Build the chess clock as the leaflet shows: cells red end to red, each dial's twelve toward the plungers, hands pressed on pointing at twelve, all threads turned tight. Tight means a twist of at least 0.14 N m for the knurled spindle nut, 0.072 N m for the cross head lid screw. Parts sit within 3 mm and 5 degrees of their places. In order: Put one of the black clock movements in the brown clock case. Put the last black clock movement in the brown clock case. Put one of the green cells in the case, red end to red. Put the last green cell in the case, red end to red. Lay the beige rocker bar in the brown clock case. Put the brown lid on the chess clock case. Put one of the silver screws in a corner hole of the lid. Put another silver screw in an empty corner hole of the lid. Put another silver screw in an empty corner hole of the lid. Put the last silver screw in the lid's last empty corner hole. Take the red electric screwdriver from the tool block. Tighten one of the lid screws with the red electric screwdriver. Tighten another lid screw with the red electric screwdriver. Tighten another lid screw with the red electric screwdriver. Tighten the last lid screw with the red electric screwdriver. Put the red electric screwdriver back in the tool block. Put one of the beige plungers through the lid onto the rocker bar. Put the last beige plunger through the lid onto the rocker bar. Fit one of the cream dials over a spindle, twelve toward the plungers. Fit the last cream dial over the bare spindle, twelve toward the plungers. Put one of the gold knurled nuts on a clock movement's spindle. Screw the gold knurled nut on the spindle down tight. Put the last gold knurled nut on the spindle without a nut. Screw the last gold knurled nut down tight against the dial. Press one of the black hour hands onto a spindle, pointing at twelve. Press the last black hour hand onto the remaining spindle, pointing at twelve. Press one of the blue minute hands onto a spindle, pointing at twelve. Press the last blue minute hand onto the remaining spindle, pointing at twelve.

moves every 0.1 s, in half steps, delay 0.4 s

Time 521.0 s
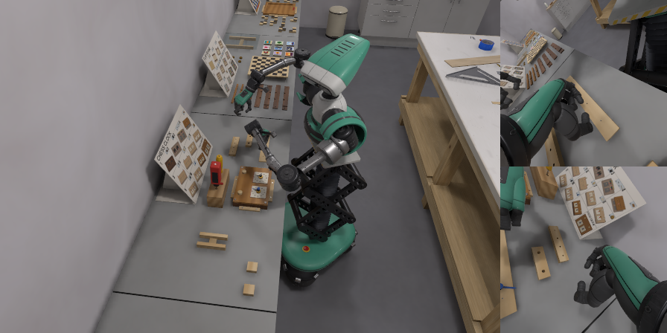C543 R488789665500600500420500440016t517525607i517569608m506543574r490541566l478539560e569741737 L517808625501600500455501411011t517472606i518435608m506457574r490460566l479461560e536772534

L504510552e487472541
L501506525e494484518
hold
hold
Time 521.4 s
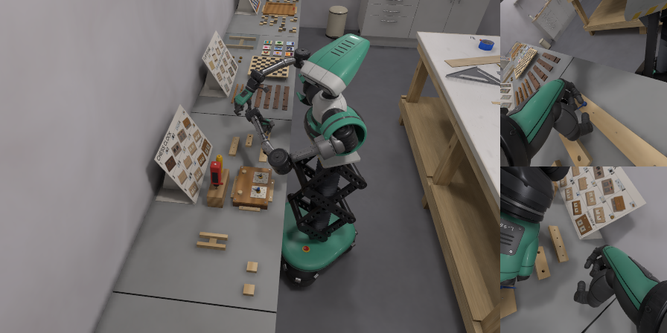C543 R488789665500600500420500440016t517525607i517569608m506543574r490541566l478539560e569741737 L520812651500600499444499417011t517472606i518435608m506457574r490460566l479461560e531769555

hold
hold
L501510497505500497500
L503522493510500494500e504514483
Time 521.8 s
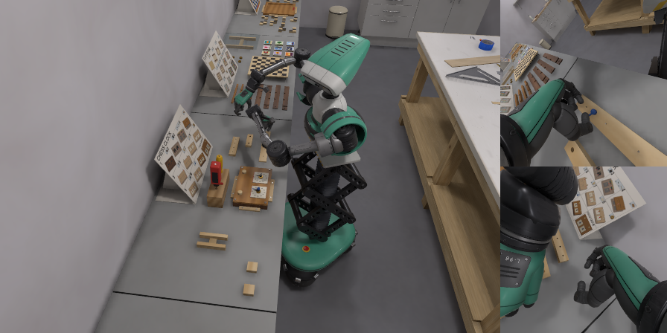C543 R488789665500600500420500440016t517525607i517569608m506543574r490541566l478539560e569741737 L520812654500600500445500417011t517472606i518435608m506457574r490460566l479461560e531767557

L502528492510500494500e503510482
L500528493507500496500e503508486
L501528497505500497500e504510495
L502526499
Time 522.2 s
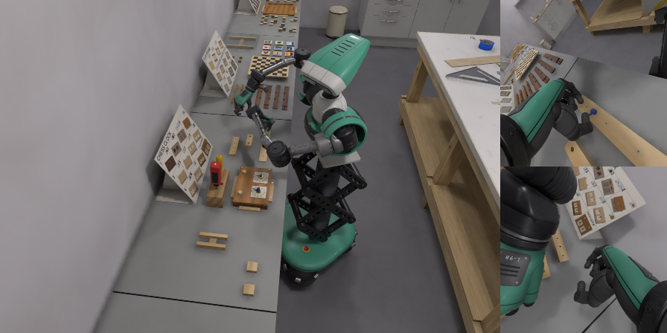C543 R488789665500600500420500440016t517525607i517569608m506543574r490541566l478539560e569741737 L520814654502600502445502417011t517472606i518435608m506457574r490460566l479461560e531769555

L500516500
hold
L500506500
hold
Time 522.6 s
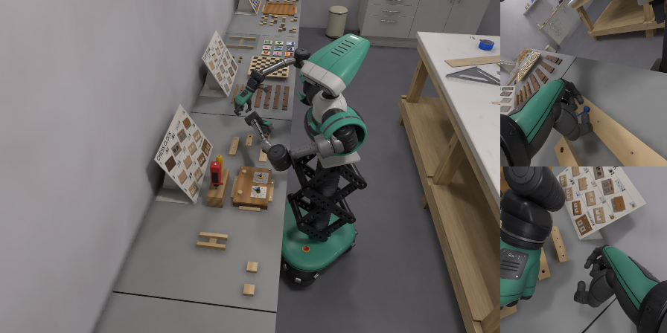C543 R488789665500600500420500440016t517525607i517569608m506543574r490541566l478539560e569741737 L521820653505600507445508417010t517471606i518435608m506457574r490460566l479461560e532770554

Lt500498502i500503500
L500502500t500496501i500505500
L500500500
Lt500497501i501505500
Lt500498501i500505500
Lt500498501
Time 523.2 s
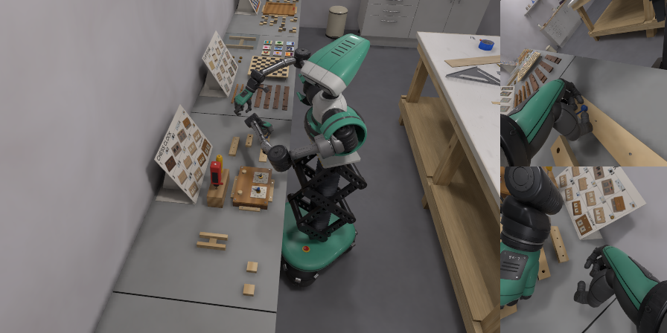C543 R488789665500600500420500440016t517525607i517569608m506543574r490541566l478539560e569741737 L520820653504600507445508417008t517470605i518436608m506457574r490460566l479461560e532770553

Lt500502500i500501499
Lt500501499i500502498m500499498r500500499l500499498
L500500500t501500499i501503498m500500497r500500498
Lt501498500r500500497l501500497
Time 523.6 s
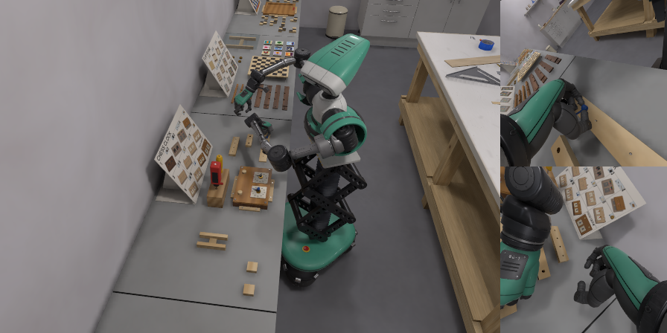C543 R488789665500600500420500440016t517525607i517569608m506543574r490541566l478539560e569741737 L520820653504600507445508417002t517467606i518441609m506457574r490460566l479461560e532770553

Li500502500m500500498l501500498
Lt500499500r500499498
Lm500499498
Ll500500499
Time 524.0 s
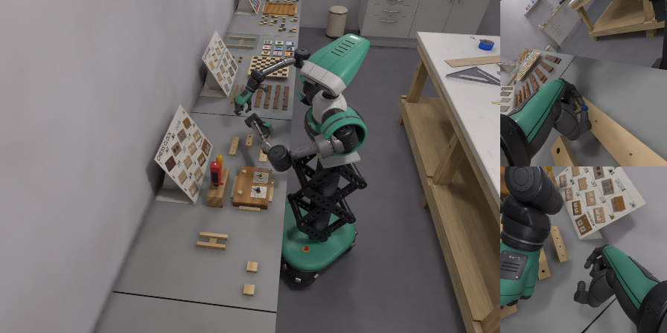C543 R488789665500600500420500440016t517525607i517569608m506543574r490541566l478539560e569741737 L520820653505600507445508417002t518467605i519443607m506457571r490460564l478460558e532771554

hold
hold
L500498500
L500496500
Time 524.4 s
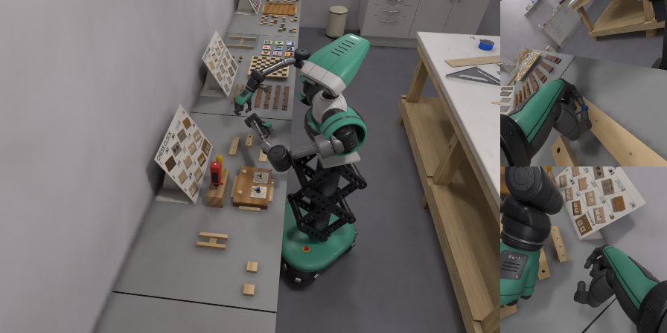C543 R488789665500600500420500440016t517525607i517569608m506543574r490541566l478539560e569741737 L520820653505600507445508417002t518466606i518442608m506456569r490459562l479460556e532770554

L500494500
L500490500
L500486500
L503482501
L503478501
L500472496
